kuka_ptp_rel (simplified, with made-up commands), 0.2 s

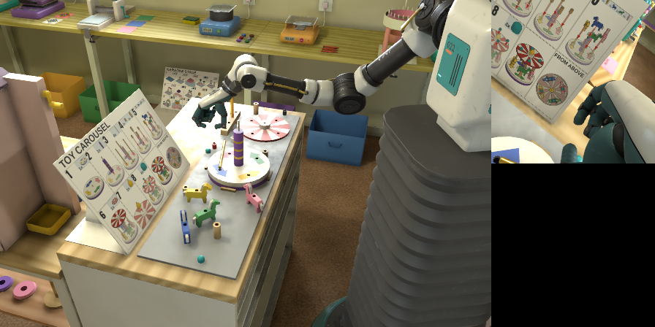R joints 24 25 82 26 -67 12, 570 -392 945, 6 16 -98, 98 -21 2, 14, tips 17 26 106, 17 66 107, 7 44 74, -10 40 66, -21 39 59. Torso joints 449. Base. Camera 607 792 1652, -10 -81 -58, -99 12 0

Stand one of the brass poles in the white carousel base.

PTP_REL {A1 -1.09, A2 3.04, A3 -2.52, A4 6.46, A5 3.43, A6 -1.28}
GRIP(11.6)
SET_thumb({thumb_x 0.2, thumb_y 5.3, thumb_z 0.2})
SET_middle({middle_x -1.0, middle_y 0.0, middle_z 2.0})
SET_ring({ring_x 0.0, ring_y -0.1, ring_z 1.2})
SET_little({little_x 0.0, little_y 0.0, little_z 2.0})
